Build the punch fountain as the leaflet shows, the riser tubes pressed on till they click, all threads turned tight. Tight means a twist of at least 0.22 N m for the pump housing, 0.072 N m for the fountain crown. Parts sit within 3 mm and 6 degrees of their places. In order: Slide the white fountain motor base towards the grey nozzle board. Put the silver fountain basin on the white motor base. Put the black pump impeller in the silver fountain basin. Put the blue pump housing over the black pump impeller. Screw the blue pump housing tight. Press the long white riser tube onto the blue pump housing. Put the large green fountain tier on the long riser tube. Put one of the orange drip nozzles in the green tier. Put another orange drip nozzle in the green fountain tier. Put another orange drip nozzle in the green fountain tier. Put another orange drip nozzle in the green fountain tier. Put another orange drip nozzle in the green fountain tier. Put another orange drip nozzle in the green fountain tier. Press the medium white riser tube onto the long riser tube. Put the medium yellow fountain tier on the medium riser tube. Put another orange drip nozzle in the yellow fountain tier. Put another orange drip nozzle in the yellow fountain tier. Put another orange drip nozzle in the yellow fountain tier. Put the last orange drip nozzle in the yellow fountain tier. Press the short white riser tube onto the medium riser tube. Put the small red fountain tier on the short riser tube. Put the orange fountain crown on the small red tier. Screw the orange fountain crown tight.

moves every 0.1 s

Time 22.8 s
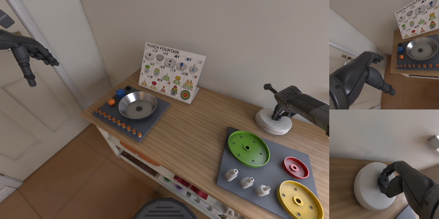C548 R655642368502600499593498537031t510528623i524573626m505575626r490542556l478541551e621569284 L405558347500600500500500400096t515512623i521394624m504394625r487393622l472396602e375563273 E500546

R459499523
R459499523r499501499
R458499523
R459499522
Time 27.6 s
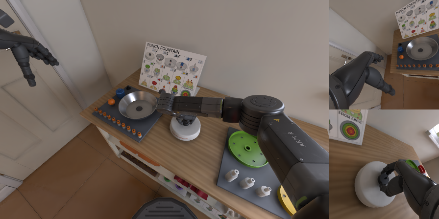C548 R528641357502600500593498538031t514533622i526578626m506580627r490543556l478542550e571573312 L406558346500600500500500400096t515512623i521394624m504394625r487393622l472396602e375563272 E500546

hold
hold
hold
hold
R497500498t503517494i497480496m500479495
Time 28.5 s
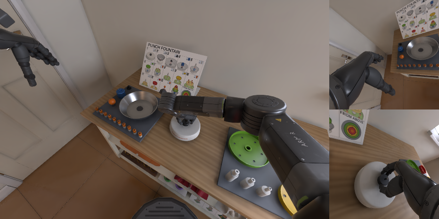C548 R530641357501600500592500539036t513529622i526579626m506580627r490543556l478542550e573573312 L406558346501600500500500400096t515512623i521394624m504394625r487393622l472396602e377563273 E500546

R505499501t501500500i500503500m500504500
R504497501t500496501i500505500m500507500r500500501l500500501
R503493500t501484501i499508499m501512499r500500503l500499503
R502486499t502481501i498504499m501506499r501497505l501497504
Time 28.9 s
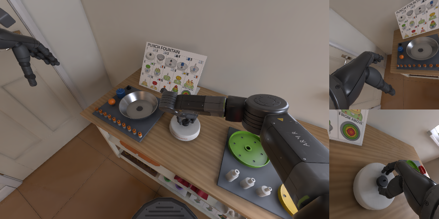C548 R530640358500600500592500539054t514519624i525586626m506590626r490542558l478541552e574572312 L406558346500600500500500400096t515512623i521394624m504394625r487393622l472396602e376563273 E500546

R501478499i498500499m501500499r500498506l500499504e502483503
R500472499t501495501i499497500m500495500r500499503l500499502e501472505
R500470499m500495499r500500502l500500502e500466506
R501475499t500502500m500496500r500500502e499469505
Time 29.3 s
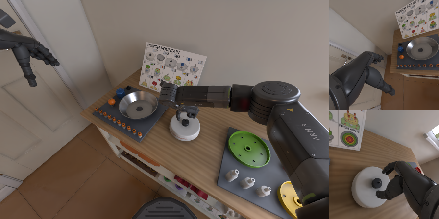C548 R530629358500600500592500539060t515509625i524584626m506586625r490540562l478539556e575562314 L406558346500600500500500400096t515512623i521394624m504394625r487393622l472396602e376562273 E500546

R501480500m500497500r500499503l501500502e498475503
R501487499r500500502e499485501
R501494499r500500502l500500502
R501498499l500500502
hold
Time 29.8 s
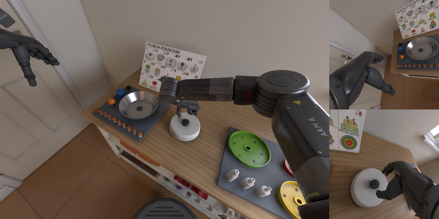C548 R530625358500600500592500539058t515510624i524583626m506583626r490540565l478539559e574555315 L406558346500600500500500400096t515512623i521394624m504394625r487393622l472396602e376563273 E500546

Rr500500501
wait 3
R502499499
R503499499
hold
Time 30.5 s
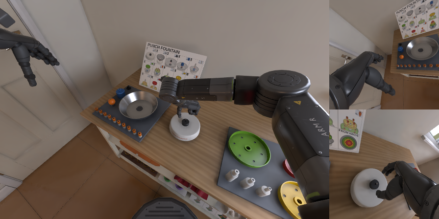C548 R531625358500600500592500539058t515510624i524583626m506583626r490540566l478539559e575555315 L406558346500600500500500400096t515512623i521394624m504394625r487393622l472396602e376563273 E500546

hold
hold
R501496499 L501496499
R501489499e498488499 L501489498e502494501
R501481499501500500500e497478497 L501480498e504487502
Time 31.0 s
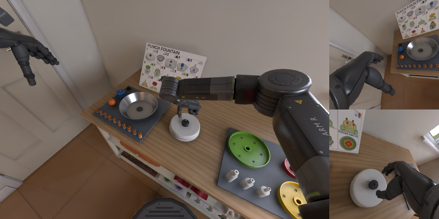C547 R531624358500600500592500539058t515510624i524583626m506583626r490540566l478539559e575555315 L406558347501600500500500400096t515512623i521394624m504394625r487393622l472396602e377564274 E500546

R501474500e496471496 L501473498e504480502
R501473499e497471497 L502472499e505478504
R501475499e497474497 L502475499e504480503
R501478499e497476498 L501478500e503481502
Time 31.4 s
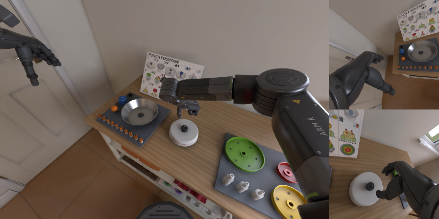C546 R531624361500600500592499539058t515510624i524583626m506583626r490540566l478539559e574554317 L406557349501600500500500400096t515512623i521394624m504394625r487393622l472396602e379565278 E500546

R501481499e497479498 L501481500e502483500
R501484499e497481499 L501484499e502485499
Re497488499 Le501492498
R501498499 L501497499
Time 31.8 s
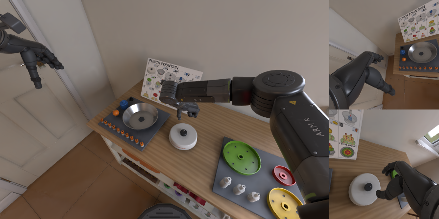C546 R531626362501600500592499539058t515510624i524583626m506583626r490540566l478539559e573553317 L406560351500600500500500400096t515512623i521394624m504394625r487393622l472396602e379567279 E500546

hold
hold
hold
hold
B500502497
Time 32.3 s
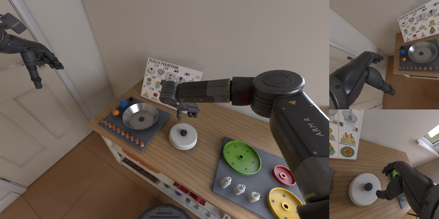C546 R531626362501600500592499539058t515510624i524583626m506583626r490540566l478539559e573553317 L406560351500600500500500400096t515512623i521394624m504394625r487393622l472396602e380567279 E500546

B500506489
B500510479
B501515470
B501520462
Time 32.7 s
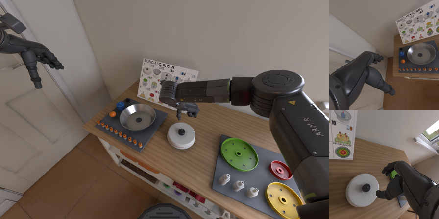C546 R530626362500600500592499539058t515510624i524583626m506583626r490540566l478539559e572553317 L406559351500600500500500400096t515512623i521394624m504394625r487393622l472396602e379567279 E500546

B501525453
B502528445
B502531438
B503535432
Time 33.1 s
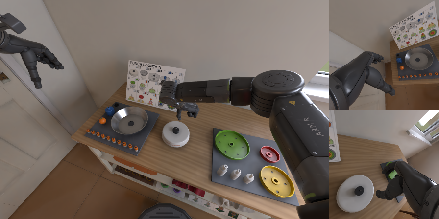C546 R530626362500600500592499539058t515510624i524583626m506583626r490540566l478539559e572553317 L406559351500600500500500400096t515512623i521394624m504394625r487393622l472396602e379567279 E500546

B503537428
B503539423
L501499499 B503540421
B504543417
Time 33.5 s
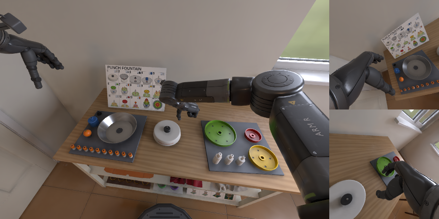C546 R530626362500600500592499539058t515510624i524583626m506583626r490540566l478539559e573553317 L406560351500600500500500400096t515512623i521394624m504394625r487393622l472396602e380567279 E500546

B504543417
B504543417
B503541419
B503540420
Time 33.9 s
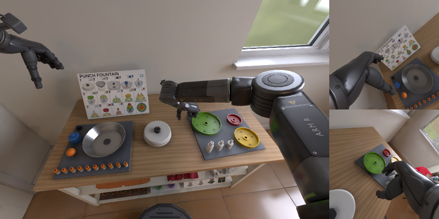C546 R531626362501600500592499539058t515510624i524583626m506583626r490540566l478539559e573553317 L406560351501600500500500400096t515512623i521394624m504394625r487393622l472396602e380567279 E500546

B503538424
B503537428
B503534434
B502531439
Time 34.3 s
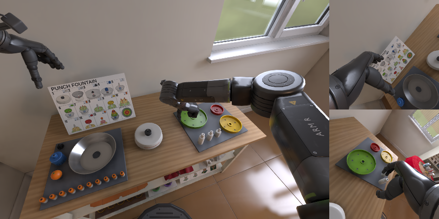C546 R531626362500600500592499539058t515510624i524583626m506583626r490540566l478539559e573553317 L406559351500600500500500400096t515512623i521394624m504394625r487393622l472396602e380566280 E500546

B502527448
B501523455
B501518464
B500514472
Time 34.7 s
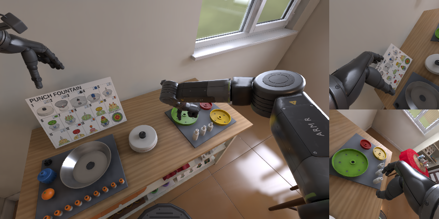C546 R531626362501600500592499539058t515510624i524583626m506583626r490540566l478539559e574553317 L407560351501600499500499400096t515512623i521394624m504394625r487393622l472396602e380566279 E500546

B500510482
B500505491
hold
hold
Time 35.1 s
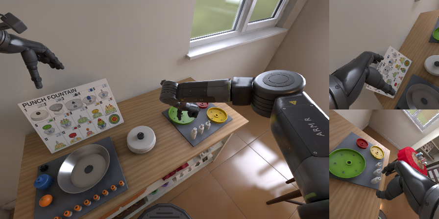C546 R531626362501600500592499539058t515510624i524583626m506583626r490540566l478539559e574553317 L407559351500600500500500400096t515512623i521394624m504394625r487393622l472396602e380566279 E500546

hold
Rt500499500i500502500m500501500
Rt500493501i499508501m500505500r500499505l500500502
Rt500485500i498516500m499513500r499505531l502498519
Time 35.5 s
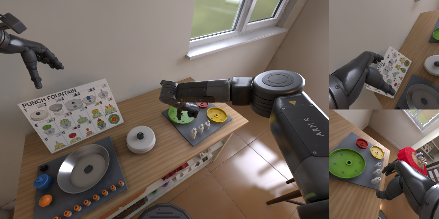C546 R531626362500600500592499539062t515508624i524586626m506585626r490540567l478539560e573553317 L406559351500600500500500400096t515512623i521394624m504394625r487393622l472396602e379567279 E500546

Rt500481499i498516499m498519500r496535553l499514542
Rt500485498i498514498m498517500r496557547l493548545
Rr497554524l492562524
Rr501535503l494547502
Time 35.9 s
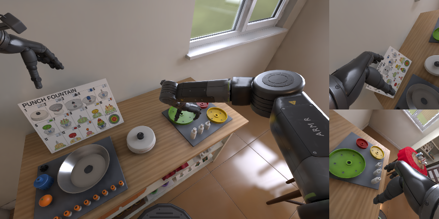C546 R531626362500600500592499539096t515489623i521605624m504605626r486589623l473581610e573553317 L406559351500600500500500400096t515512623i521394624m504394625r487393622l472396602e380567279 E500546

Rr501517498l500519495
Rt500499500l500509496
Rr501504499
R500500498500500501500
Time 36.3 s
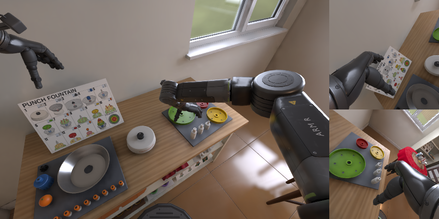C546 R531626362501600500592499539096t515488623i521606624m504606626r487606622l472602604e573553317 L406559351500600500500500400096t515512623i521394624m504394625r487393622l472396602e380567279 E500546

R497502496498500502500
R492505493496500504500
R487509489495500507500e495501501
R482512485493500510500e496503501
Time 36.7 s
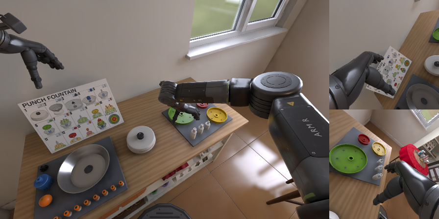C546 R527629360495600496592507538096t515488623i521606624m504606626r487607621l472603603e572554317 L406560351500600500500500400096t515512623i521394624m504394625r487393622l472396602e380567279 E500546

R477513482491501512500e497504500
R471514477489501514500e496506500
R466513474488502516500e495505500
R461513471486503519500e492507501
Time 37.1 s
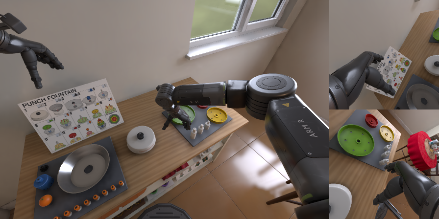C546 R514634350475595481589530534096t515488623i521606624m504606626r487607621l472603603e570556317 L406559351500600500500500400096t515512623i521394624m504394625r487393622l472396602e380566279 E500546

R455510468485504521500e494508500
R450505465484505523500e493509500
R447501464482507524500e492510500
R442494463481510526500e491511500
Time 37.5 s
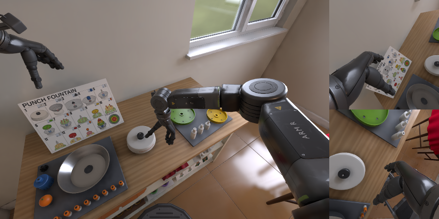C546 R492637336445576464576563517096t515488623i521606624m504606626r487607621l472603603e567559317 L406559351500600500500500400096t515512623i521394624m504394625r487393622l472396602e380566279 E500546

R440488464480512527500e490512500
R438480468479514527500e490512499
R439474474478517527500e489513499
R440469480477520526500e490513498
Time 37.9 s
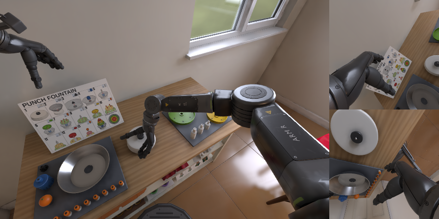C546 R465628322415537462546586481096t515488623i521606624m504606626r487607621l472603603e563564317 L406559351500600500500500400096t515512623i521394624m504394625r487393622l472396602e380566279 E500546

R444465488476522525500e489514498
R448462496476524523500e489513498
R452462505474526521500e489515497
R458465513473528519500e489515496
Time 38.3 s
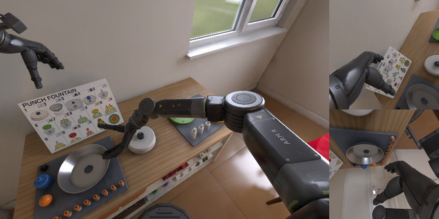C546 R441612322401497489504581441096t515488623i521606624m504606626r487607621l472603603e558569316 L406559351500600500500500400096t515512623i521394624m504394625r487393622l472396602e380566279 E500546

R465471520472529516500e488516496
R472477526471530512500e489515496
R478487530470530509500e489515495
R484496531469529506500e489515494
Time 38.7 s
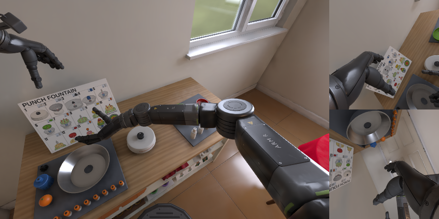C546 R428602334408484535462548421096t515488623i521606624m504606626r487607621l472603603e554575315 L406559351500600500500500400096t515512623i521394624m504394625r487393622l472396602e380566279 E500546

R490504532467530503500e489516494
R497513532464530501500e491518493
R504522529462530499500
R509531521460527496500
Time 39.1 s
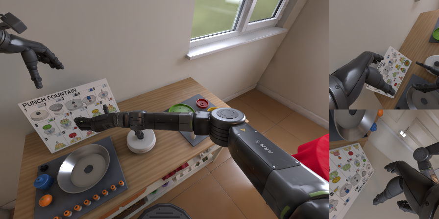C546 R427609349432511572428508431096t515488623i521606624m504606626r487607621l472603603e550582312 L406559351500600500500500400096t515512623i521394624m504394625r487393622l472396602e380566279 E500546

R512537510460524494500e494519491
R512539499461520493500e494519490
R512540488462516492500e493519490
R511536480463513492500e494516491
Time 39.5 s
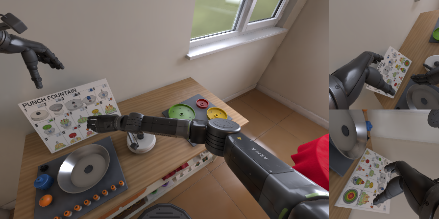C546 R432627350457559568411484458096t515488623i521606624m504606626r487607621l472603603e548589308 L407559351500600500500500400096t515512623i521394624m504394625r487393622l472396602e380566279 E500546

R510532473465509492500e494514491
R509527468467506492500e494512492
R508521466470504493500e494510493
R506516466474503494500e495509493
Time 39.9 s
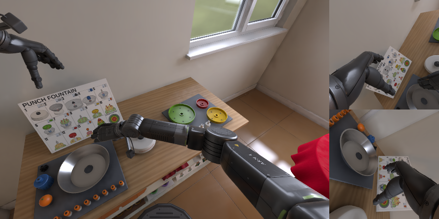C546 R436641336472589535405479477096t515488623i521606624m504606626r487607621l472603603e547595305 L406559351500600500500500400096t515512623i521394624m504394625r487393622l472396602e380566279 E500546

R505510468477501495500e495508494
R505506470479500496500e495507495
R505504475483499497500
R504501479487499498500
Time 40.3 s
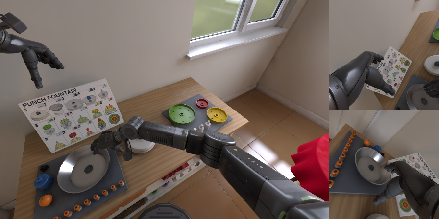C546 R438645323478597507404479484096t515488623i521606624m504606626r487607621l472603603e546598303 L406559351500600500500500400096t515512623i521394624m504394625r487393622l472396602e380566280 E500546

R503500485490499498500
R502499490494499499500
hold
R501499498499500500500
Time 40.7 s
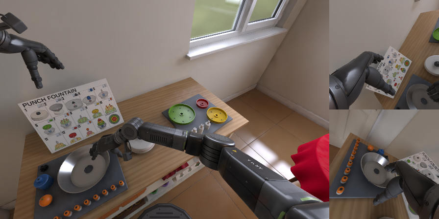C546 R439645318479598497403479485096t515488623i521606624m504606626r487607621l472603603e546599302 L407559351500600500500500400096t515512623i521394624m504394625r487393622l472396602e380566280 E500546

hold
R501499499
Ri500498501r500499500l500499500 Lm500501500r500501500
R501505499t500506501i500490501m500494499r500493500l500495503 L499505495500503500500t500494501i500506501m500506500r500506500l500504502e493501488
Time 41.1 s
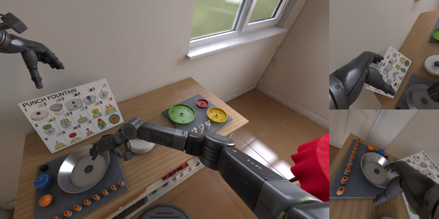C546 R439645318479598497403479485096t515488623i521605624m504606626r487606621l472601604e546599302 L407560351500600500500500400096t515512623i521395624m504394625r488394622l472396602e380566280 E500546

R501514499t500511501i500484501m500489499r500488500l500491504e497499500 L495516490501508499500t500489501i500511501m500512500r500512500l500509504e486504474
R501517499t500512501m500489500r500488500l500489504e497497501 L491529485502513498500t500488501i500512501m500512500r500512500
R501514499t500513500i500489500m500488500r500488500e497497502 L487538480502517498500t500487500i500512500m500512500r500512500l500504502
R501508499t500513500i500488500m500487500r500488500l500492502e497498501 L487540479502518498500t500488500i500511500m500512500r500512500l501506503
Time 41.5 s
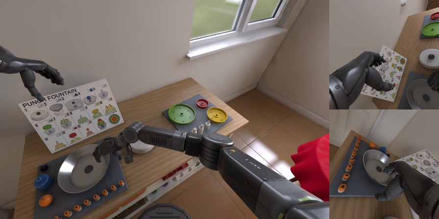C546 R439652318479598497403479485070t515503624i521587625m504591625r488590621l472589609e545599302 L402573345503600501480502402072t515496624i521410626m504409625r488409622l472404606e373569264 E500546

R501504499t500513500i500488500m500488500r500488500l500489501e498498502 L489536481503516498500t500488500i500511500m500512500r500512500l501510503
Rt500512500i500488500m500488500r500488500l500487500e498496502 L491532484503515498500t500487500i500511500m500512500r500512500l500515502e492503462
Rt500511500i500488500m500488500r500488500l500490500 L491535483502517499500t500489500i500511500m500512500r500512500l500514501e501522473
Rt500510500i500489500m500488500r500488500l500490500 L488540482501518498500t500490500i500512500m500512500r500512500l500511500e507536479
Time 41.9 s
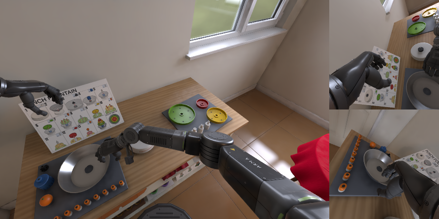C546 R439653318479598497403479485040t515518624i521571625m504575625r488575622l472575609e545598303 L398588338506600505457507410042t515482624i521424626m504425625r488425622l472421609e370573248 E500546

Rt500509500i500495500m500489500r500493500l500495500 L486544480501518498500t500491500i500511500m500511500r500510500l500512500
Rt500508500i500497500m500495500r500495500l500495500 L485544478502519498500t500492500i500506500m500505500r500505500l500504500
Rt500503500m500497500r500497500 L486544477502520499500t500497500i500504500m500503500r500503500l500505500
Rt500499500 L486544478502520499500t500501500
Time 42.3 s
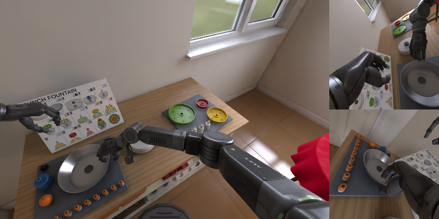C546 R439652318479598497403479485026t515526624i521567625m504567625r488568622l472569610e545598303 L391607329510599506434511425026t515474625i521433626m504433625r488432622l472429609e375588240 E500546

Rt500505499i500496499m500497500 L486544479502520498500t500496499i500504499m500503499
Rt500501500i500499500m499500500 L487544480502520498500t500498500i500500499m500501500
Rt500505499i500498500m500499500 L487545480502520499500i500499500
Rt500499500i500502500m500501500 L486544479502520499500
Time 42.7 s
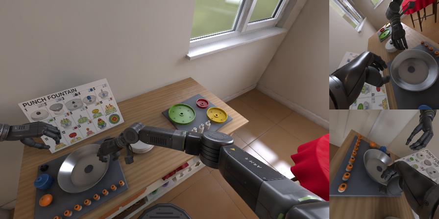C546 R439652318479598497403479485022t515529624i521564625m504566625r488567621l472569610e545598303 L385626321515599505416515448024t515473624i521434625m504434625r488433622l472431609e378595237 E500546

L486544479503520498500
Ri500502500 L486543480503520498500
L487541481502519499500
L488537482502518499500
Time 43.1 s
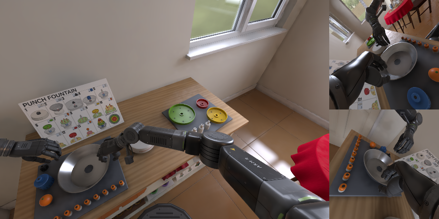C546 R439652318479598497403479485024t515527624i521566625m504567625r488567621l472569610e545598303 L379644312519598504406520473024t515473624i521433625m504434625r488433622l472431609e380598239 E500546

L491529486502514499500
R501499500 L494519490501509500500
L497509495500505501500
L500503498
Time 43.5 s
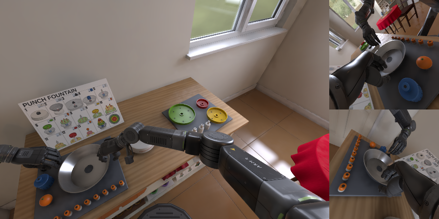C546 R439653318479598497403479485024t515527624i521566625m504567625r488567621l472569610e545598303 L377652309521598503403521485024t515473624i521433625m504434625r488433622l472431609e381599243 E500546

hold
L501499499500500500500
hold
hold
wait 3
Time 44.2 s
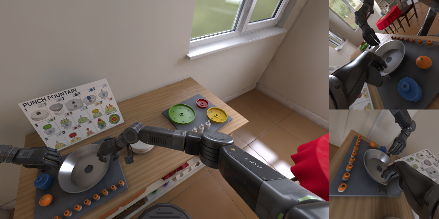C546 R439653318479598497403479485024t515527624i521566625m504567625r488567621l472569610e545598303 L377652309521598503403521485024t515473624i521433625m504434625r488433622l472431609e381599243 E500546

L502497500
hold
hold
hold
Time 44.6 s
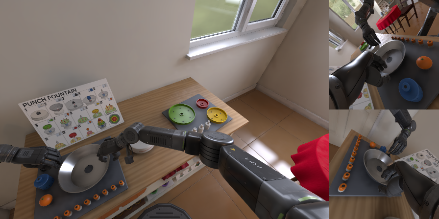C546 R439653318479598497403479485024t515527624i521566625m504567625r488567621l472569610e545598303 L377652309521598503403521485024t515473624i521433625m504434625r488433622l472431609e381599243 E500546

R497507499 L504507500
R493515499 L507516501
R491519499 L509520501
R492517499t500501500i500498500m500497500r500497500l500496500 L509517502t500497500i500503500m500503500r500503500l500503500
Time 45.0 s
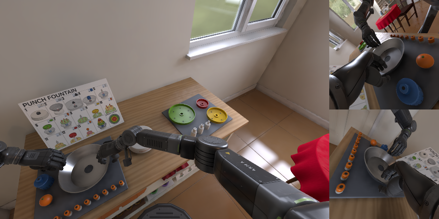C546 R436659318479598497403479485024t515527624i521566625m504566625r488567621l472569610e541600300 L380658309521598503403521485024t515473624i521434625m504434625r488433622l472431609e383601244 E500546

R494513498t500504500i500496500m500495500r500495500l500494500 L508513501t500495500i500505500m500505500r500505500l500505500
R497509498i500496500r500495500l500494500 L506509500t500495500i500505500m500505500r500505500l500505500
R499504500i500496500m500495500r500495500l501494500 L504504499t500495500i500506500m500505500r500505500l500506500
R500501500t500503500i500496500m500495500r500495500l501494500 L503501500t500495500i500506500m500505500r500505500l500506500
